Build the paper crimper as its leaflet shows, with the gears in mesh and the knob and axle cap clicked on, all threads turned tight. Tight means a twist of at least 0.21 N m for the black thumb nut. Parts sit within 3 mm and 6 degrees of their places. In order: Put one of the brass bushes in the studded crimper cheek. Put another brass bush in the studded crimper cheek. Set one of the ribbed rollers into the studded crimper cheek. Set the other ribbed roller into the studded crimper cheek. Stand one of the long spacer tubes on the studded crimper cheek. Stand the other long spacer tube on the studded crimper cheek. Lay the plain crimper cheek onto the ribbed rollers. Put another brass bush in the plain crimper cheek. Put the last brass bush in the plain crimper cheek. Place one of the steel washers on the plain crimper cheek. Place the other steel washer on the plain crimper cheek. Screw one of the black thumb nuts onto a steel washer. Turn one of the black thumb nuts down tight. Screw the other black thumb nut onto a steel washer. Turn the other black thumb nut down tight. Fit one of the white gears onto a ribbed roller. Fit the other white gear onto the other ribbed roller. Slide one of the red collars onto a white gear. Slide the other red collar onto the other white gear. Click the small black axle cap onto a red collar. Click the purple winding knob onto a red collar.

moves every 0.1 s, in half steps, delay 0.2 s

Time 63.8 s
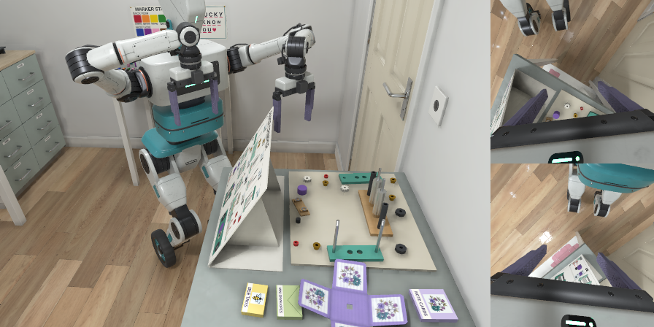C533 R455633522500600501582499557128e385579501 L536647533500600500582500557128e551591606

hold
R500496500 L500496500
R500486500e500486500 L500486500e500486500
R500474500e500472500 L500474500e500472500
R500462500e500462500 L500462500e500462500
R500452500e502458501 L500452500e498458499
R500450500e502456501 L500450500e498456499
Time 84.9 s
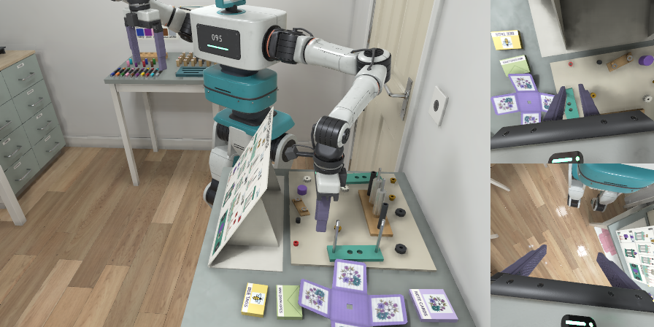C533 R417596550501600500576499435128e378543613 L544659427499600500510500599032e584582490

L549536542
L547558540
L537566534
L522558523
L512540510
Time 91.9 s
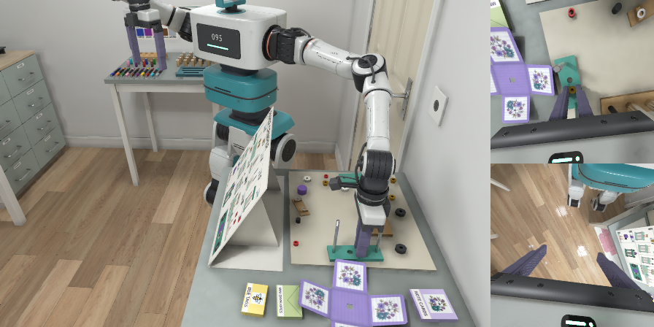C533 R417596550501600500576499435128e378542613 L568680417500600500511500599018e579585486

hold
L500496500
L500480500
L500456500
L500428500
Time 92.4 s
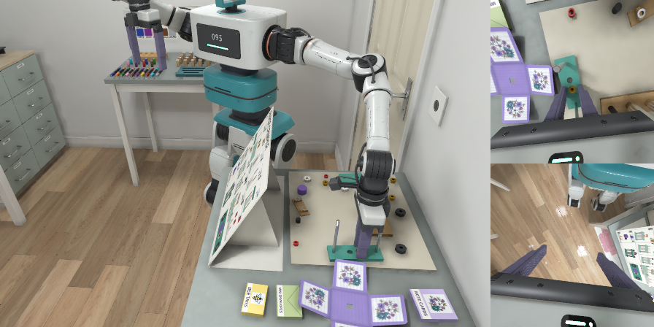C533 R417596550501600500576499435128e378542613 L568679417500600500511500599029e580585487

L500410503
L507404511
L517406524
L530418542
L542430559500500500503
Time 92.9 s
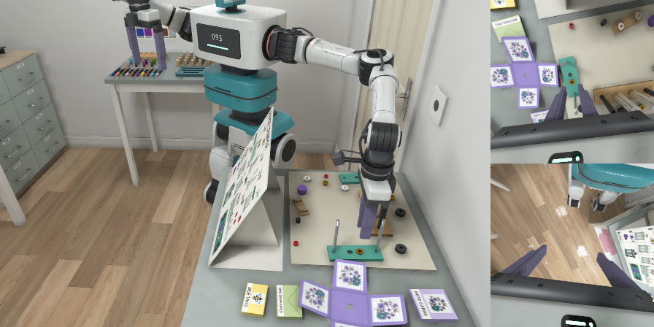C533 R417596550501600500576499435128e378542613 L569655419500600500511500599029e587583493

L551446571e549536560
L557460579
L559476583
L561488587
L561498587e540506581
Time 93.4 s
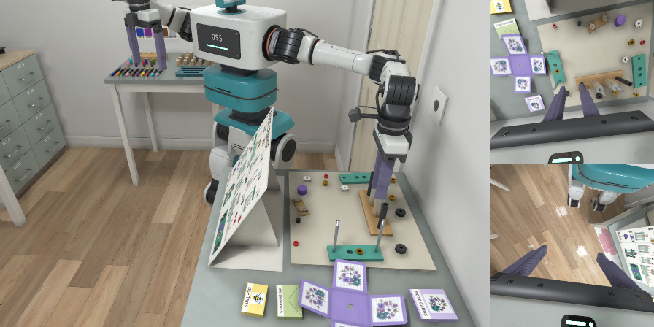C533 R417596550501600500576499435128e378543613 L581641436499600498511502599032e601592510

L561508587e540484588
L559518586e534474592
L557528582503500500500e527468594
L555544575
L549558567
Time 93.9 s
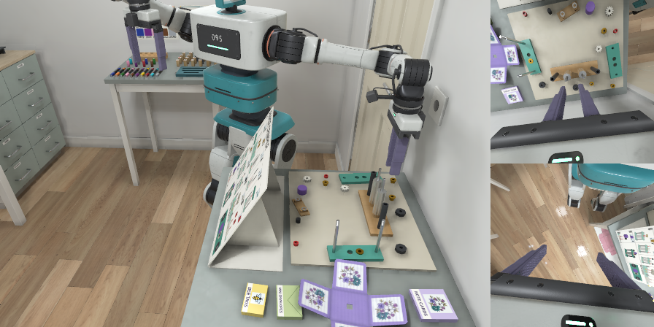C533 R417596550501600500576499435128e379543613 L597643459500600499511501599032e610589535

L535576549
L522588533e500522536
L510590516e497528516
L503586505e497524500
L500566500
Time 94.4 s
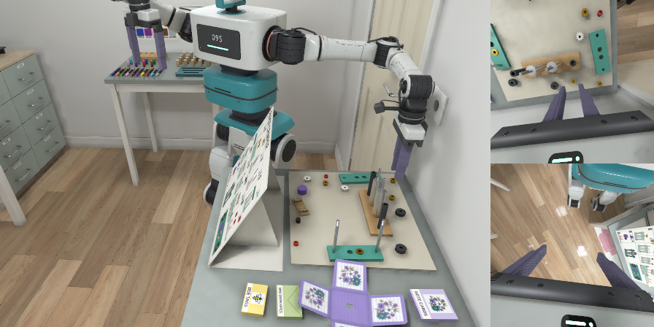C533 R417596550501600500576499435128e378542613 L607665473500600500511500599032e611593548

L500542500
L500520500
L500508500
L500504500
hold
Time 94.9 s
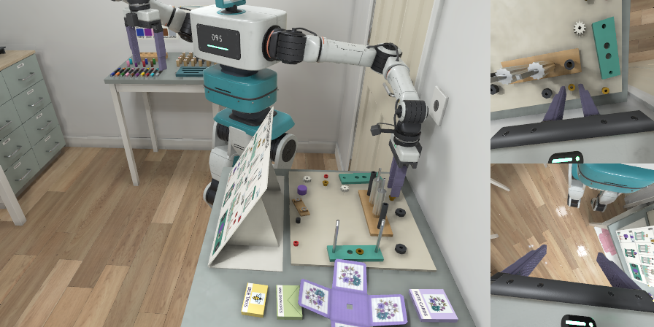C533 R417596550501600500576499435128e378543613 L607676473500600500511500599032e611595547

hold
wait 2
L501506498
L500516497
L500520497
L500520500
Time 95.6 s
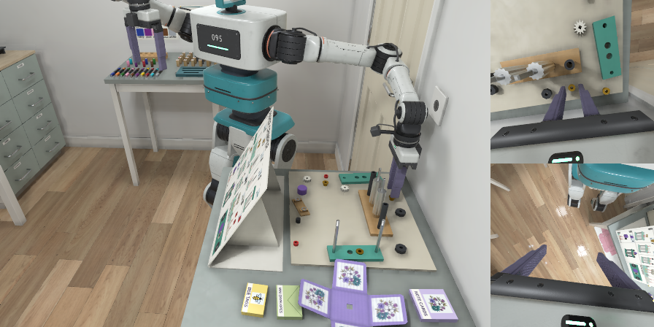C533 R417596550501600500576499435128e378543613 L607677473500600500511500599032e611595547

L500512500
L500506500
Le499508502
hold
hold
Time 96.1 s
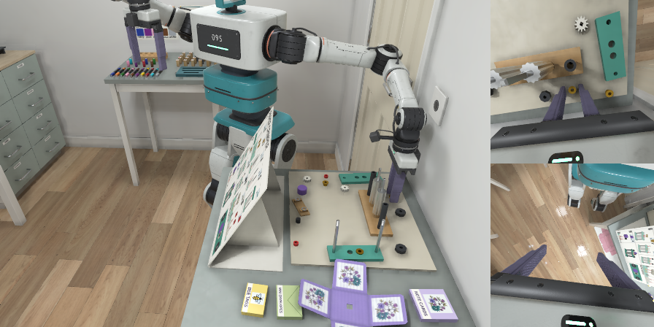C533 R417596550501600500576499435128e378543613 L607680473500600500511500599032e611596546

L500500500500498500478
hold
L500500500500500500500
hold
hold
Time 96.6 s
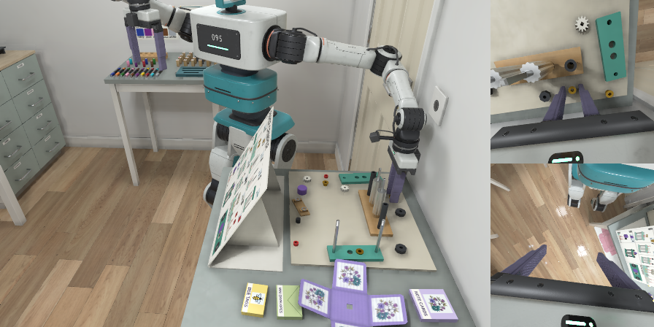C533 R417596550501600500576499435128e378543613 L607680473500600500510500599032e611597546

hold
hold
hold
L500476500
L500450500
L500424500e502484510
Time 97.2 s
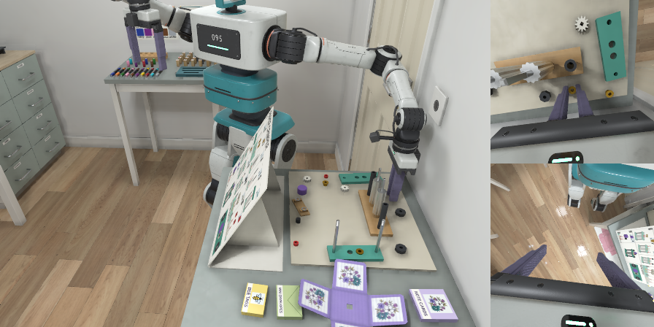C533 R417596550501600500576500435128e378543613 L608677473500600500510500599019e611596546

L498406499e502482507
L495398496e502478497
L490402487e502474481
L472412468e500478459
L456426449e496480438
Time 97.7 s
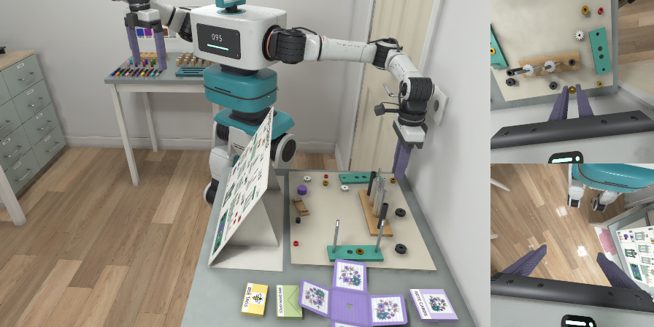C533 R417596550501600500576500435128e378543613 L607654472500600500510500599019e612590547

L444446432e490486420
L436466423e483490412
L431480417e475488406
L429494415e470490412
L429506415e463492414
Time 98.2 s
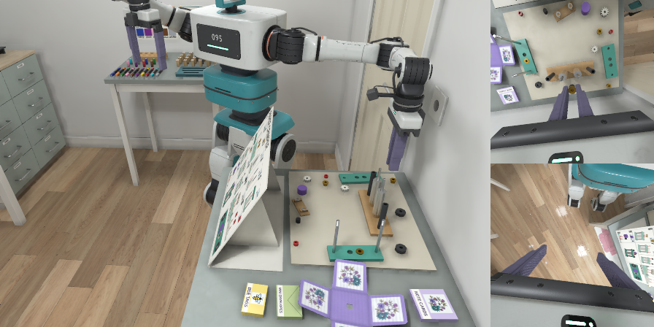C533 R417596550501600500576500435128e378542613 L590641451500600501510499599019e608586525

L431514417
L433524418
L434536422
L436548426
L443560431
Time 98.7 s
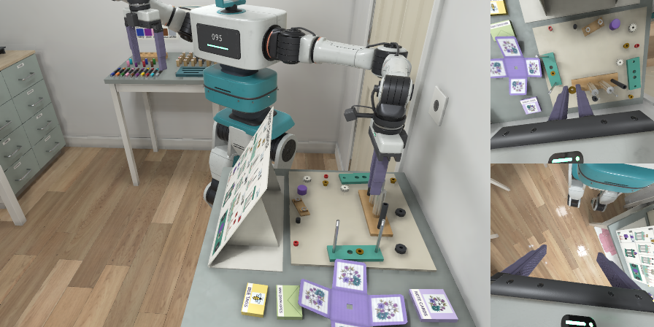C533 R417596550501600500576499435128e378542613 L571647429500600501510499599019e596584502

L455570444
L467576458
L482564475
L493546489
L500526497
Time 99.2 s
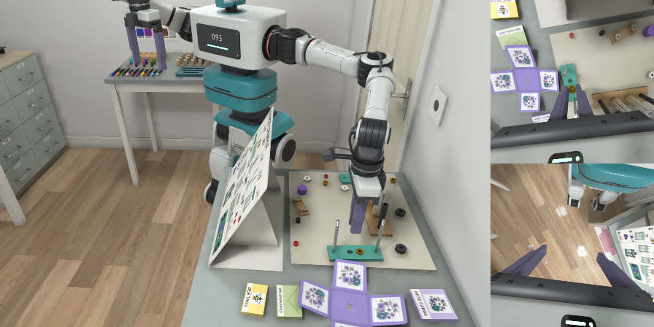C533 R417596550501600500576499435128e378542613 L561664418500600501510499599019e582585489

L501512498
hold
hold
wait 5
L502520501
L500540503
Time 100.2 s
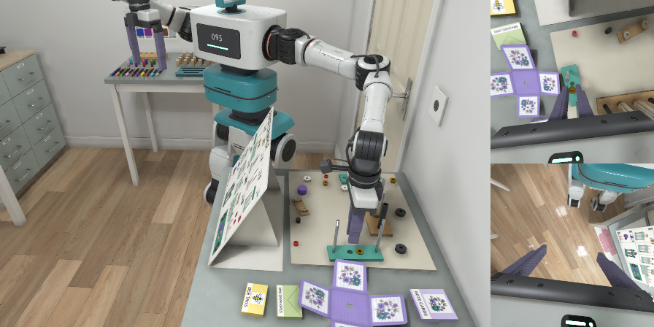C533 R417596550501600500576499435128e378542613 L561667417500600500510500599019e582586488

L499546502
L498538499
L500524500
L500510500
hold
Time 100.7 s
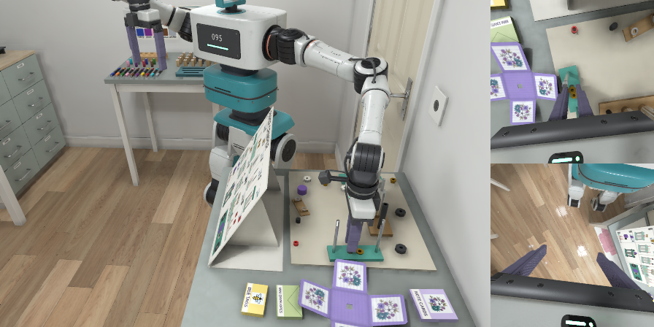C533 R417596550501600500576499435128e378542613 L561677417500600500510500599019e580588487

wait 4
L500500500
L500502500
L500504500
L500506500
L500506500
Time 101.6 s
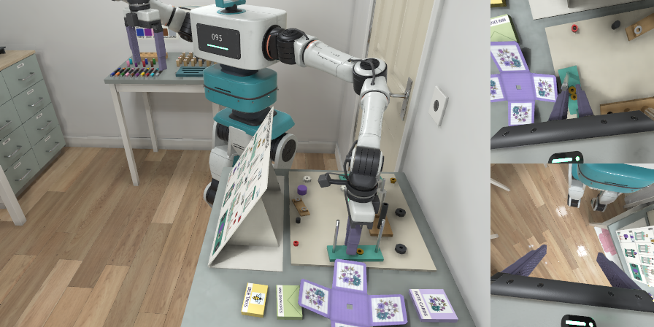C533 R417596550501600500576499435128e378542613 L561678417500600500510500599019e580588487

L500506500
hold
hold
hold
L500504500
L500508500500500500510
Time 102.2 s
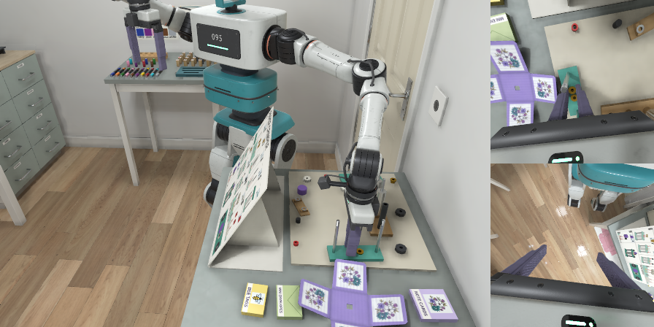C533 R417596550501600500576499435128e378542613 L561679417500600500510500599019e580589487

hold
hold
hold
hold
hold
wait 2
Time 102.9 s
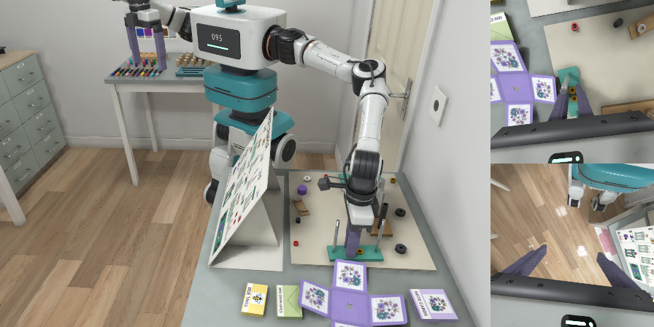C533 R417596550501600500576499435128e378542613 L561680417500600500510500599027e579589486

L500496500
L500480500
L502458501
L507436511
L514422524
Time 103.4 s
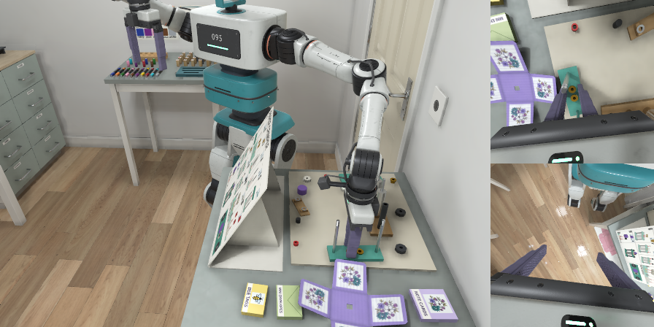C533 R417596550501600500576499435128e378542613 L561677417500600500510500599029e581588487

L526420541
L536426557500500500493
L543434568
Re500502500 L544442573e556502568
L547450579503498500500e551508571
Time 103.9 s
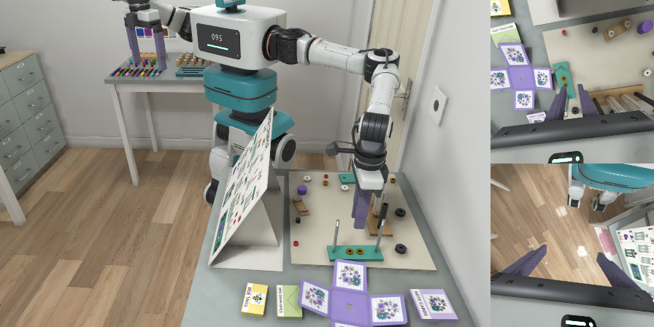C533 R417596550501600500576499435128e378542613 L569655430500600499510501599029e595583501

L547456582e545508575
L551460584e541502577
L552466585e536502580
L550476581e528506577
L544486573502498501500e522508574
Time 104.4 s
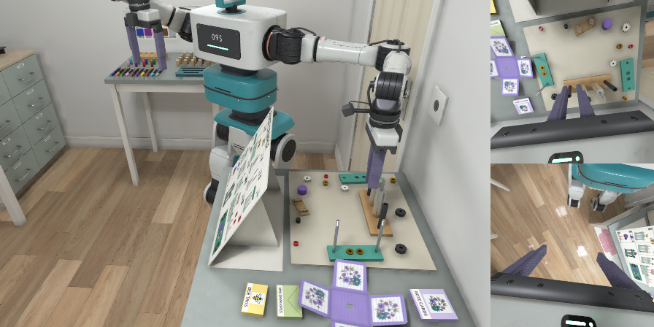C533 R417596550501600500576499435128e378543613 L582643452500600499509501600022e607585522

L533498555
L521510535
L510512516
L503508505
hold
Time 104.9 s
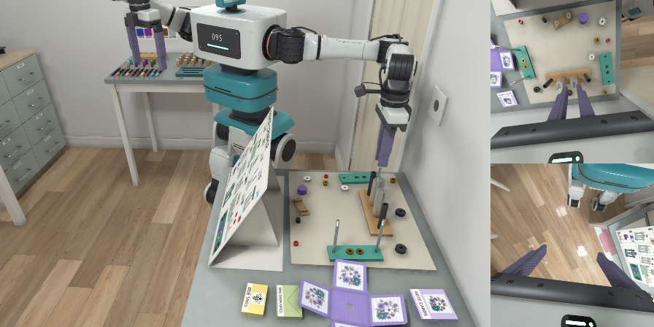C533 R417596550501600500576499435128e378542613 L590642464500600499509501600022e611586536

hold
hold
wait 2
L498516499
L500534497
L501542498
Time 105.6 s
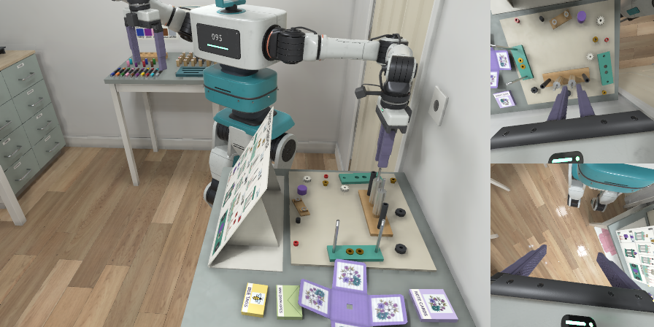C533 R417596550501600500576499435128e378542613 L590643464500600500509500600022e611586536

L500538500e500508503
L500524500
L500508500
hold
L500500500502500501478
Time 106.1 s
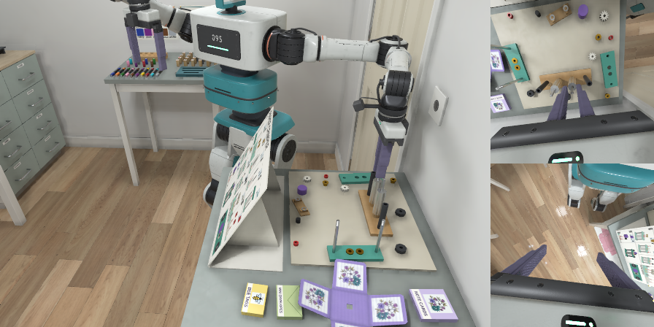C533 R417596550501600500576499435128e379543613 L590652464500600500509500600022e611587536

hold
hold
hold
hold
hold
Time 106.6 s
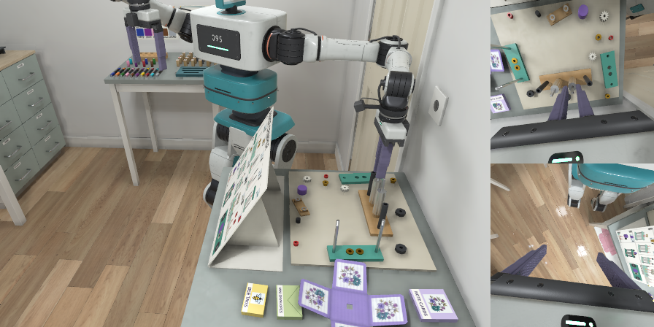C533 R417596550501600500576499435128e379543613 L590652464499600500509500600005e611587536

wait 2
L500480500
L500454500
L500426500
Re498500499 L500408500e499470492
L502398501e496448489
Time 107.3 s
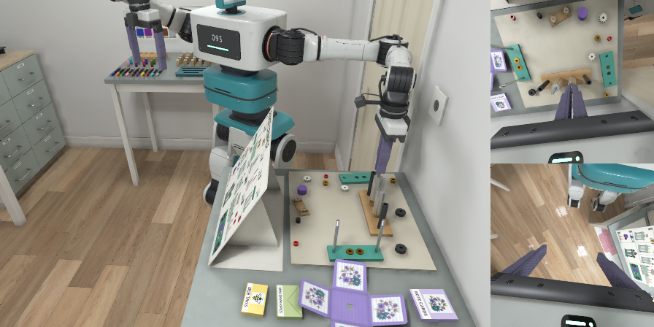C533 R417596550501600500576500435128e379543613 L590643464499600500509500600005e611585536

L498398499e495434493
L493412489e490436484
L488430477e486446473
L480454458500498500500e481458459
L472476439e476474440
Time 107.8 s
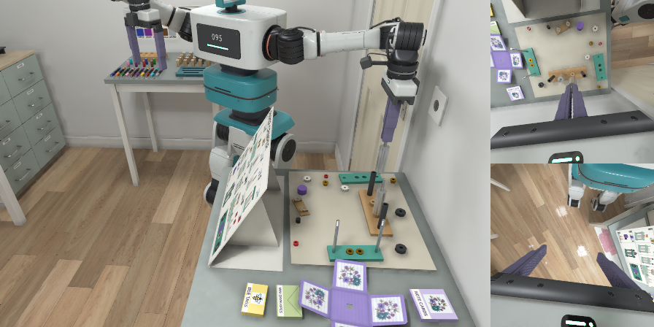C533 R417596550501600500576500435128e378543613 L589618462499600501509499600005e608570531

L464504423498496499500
L459526413498496499500
L459540413498496499500
L461548415498496499500
L461552418
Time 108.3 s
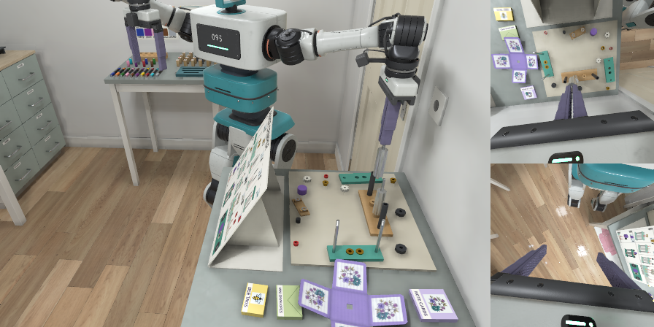C533 R417596550500600500576500435128e378543613 L579620442499600501505499600005e600571511

L463556422497496500500
L466558427
L471554433497498498500
L478540451497498498500
L487526469
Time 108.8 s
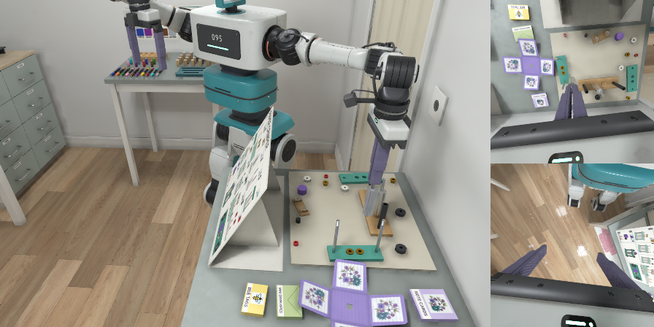C533 R417596550501600500576499435128e378543613 L570634423499600501503499600005e586586492

L495512483
L498506493
L500502497
hold
hold
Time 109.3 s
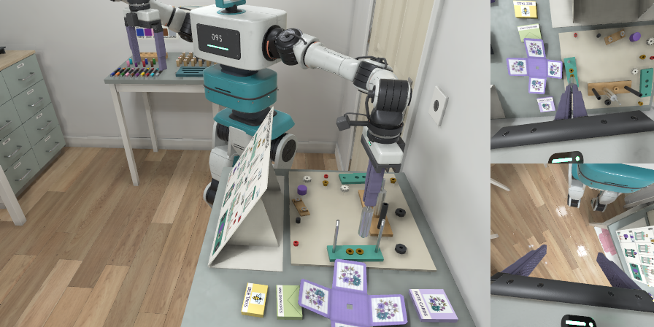C533 R417596550501600500576499435128e378543613 L568639417500600500502500600005e583589489

hold
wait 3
L500514500
L499530502
L499540502
L500542500
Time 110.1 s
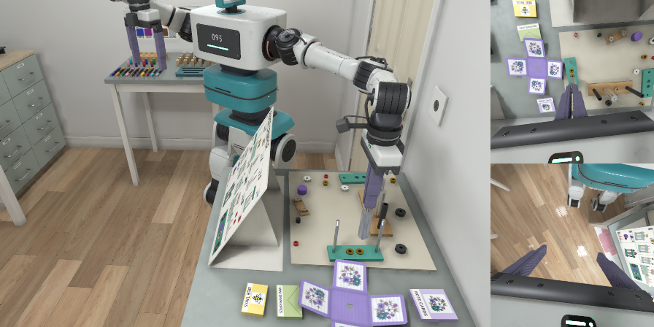C533 R417596550501600500576499435128e378543613 L567644417500600500502500600005e583589489

L502532501
L502520501
L500510500
L498506499
hold
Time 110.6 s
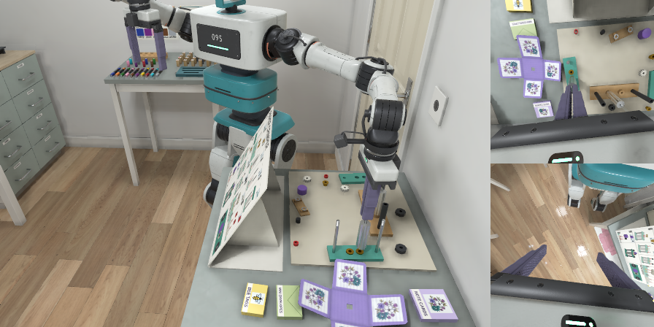C533 R417596550501600500576499435128e378543613 L568650417500600500502500600005e584590490

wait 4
L502500501
hold
L502502501
L500504500
L500506500
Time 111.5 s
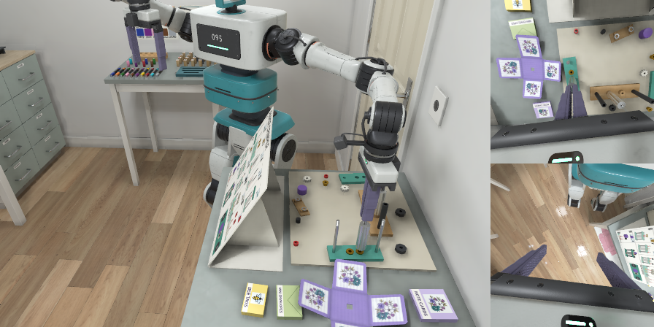C533 R417596550501600500576499435128e378543613 L568651417500600500502500600005e584590490

L500506500
hold
hold
hold
L500506500
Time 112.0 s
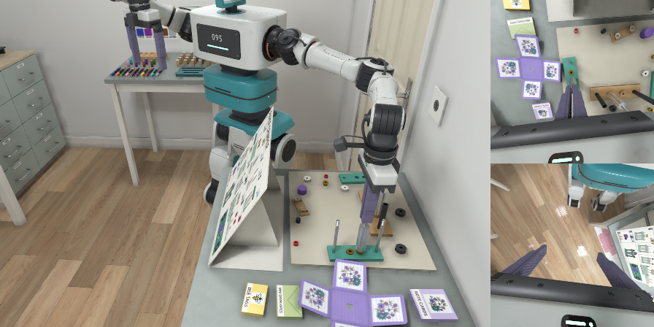C533 R417596550501600500576499435128e378543613 L568652417500600500502500600005e584590490

L500512500500500500510
L500510500
hold
hold
L499496502
L500480500
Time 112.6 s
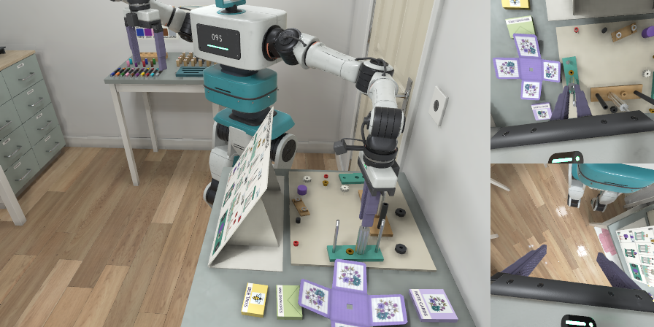C533 R417596550501600500576499435128e378543613 L568654417500600500502500600015e584590491

L502462501
L509452515
L519452531500502500507
L536462554500504500500
L548474574502504501500e561416572
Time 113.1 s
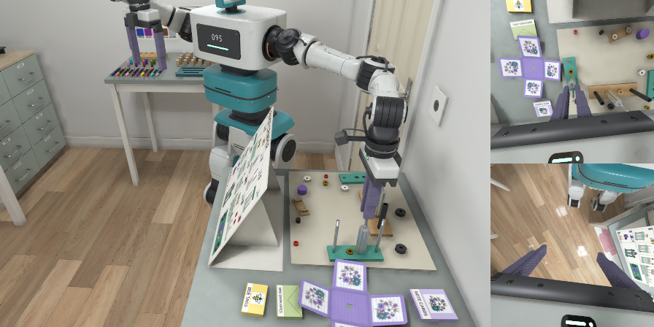C533 R417596550501600500576499435128e378543613 L569646419500600500502500600015e588586493

L554486587502504501500e556414583
L554496589502506501500e547426589
L551506587
L546508577502504501500
L533506557
